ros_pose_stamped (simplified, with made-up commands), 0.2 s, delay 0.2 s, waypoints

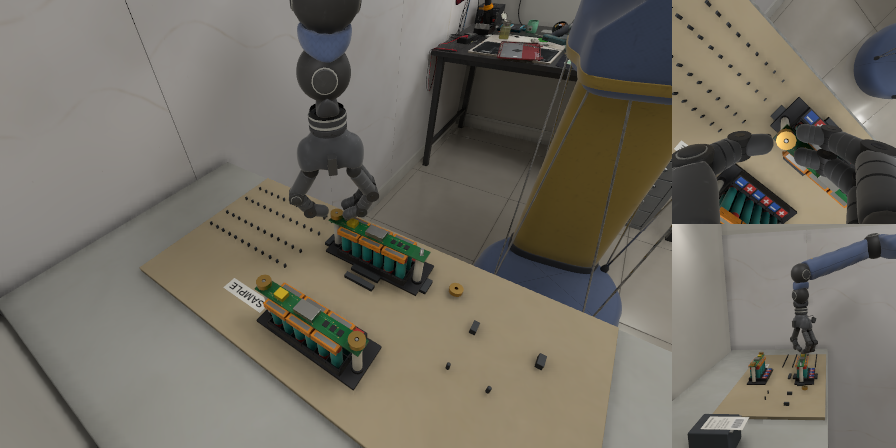R 719 -563 103, -1 1 -100, -55 84 1, 24, tips 0 -24 158, 15 23 160, -15 23 160. Base. Camera 1147 -312 529, -64 -37 -67, -46 88 -5
pose: {position: {x: 0.7186, y: -0.5626, z: 0.1026}, orientation: {x: 0.285, y: -0.959, z: -0.005, w: 0.002}}
gripper: {position: 0.0244}
thumb: {thumb_x: 0.0000, thumb_y: -0.0238, thumb_z: 0.1580}
index: {index_x: 0.0152, index_y: 0.0232, index_z: 0.1600}
middle: {middle_x: -0.0152, middle_y: 0.0230, middle_z: 0.1602}
base: {forward: 0.0000, left: 0.0000, turn_left: 0.000}

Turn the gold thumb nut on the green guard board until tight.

pose: {position: {x: 0.7188, y: -0.5625, z: 0.1028}, orientation: {x: 0.628, y: -0.778, z: -0.005, w: 0.001}}
gripper: {position: 0.0248}
thumb: {thumb_x: 0.0000, thumb_y: -0.0235, thumb_z: 0.1581}
index: {index_x: 0.0152, index_y: 0.0227, index_z: 0.1599}
middle: {middle_x: -0.0152, middle_y: 0.0226, middle_z: 0.1610}
base: {forward: 0.0000, left: 0.0002, turn_left: 0.000}
